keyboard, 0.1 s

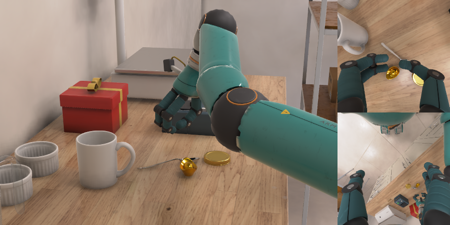R 414 106 767, 0 100 0, -84 0 -54, 126, tips 0 -75 146, 12 74 147, -12 74 147. L 4 376 981, -38 92 6, 62 21 76, 20, tips 0 19 129, 12 -18 130, -12 -18 130. Camera 459, 0 33 95, 100 1 0

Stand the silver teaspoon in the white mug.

L> a7 f8 s1 q4 l1
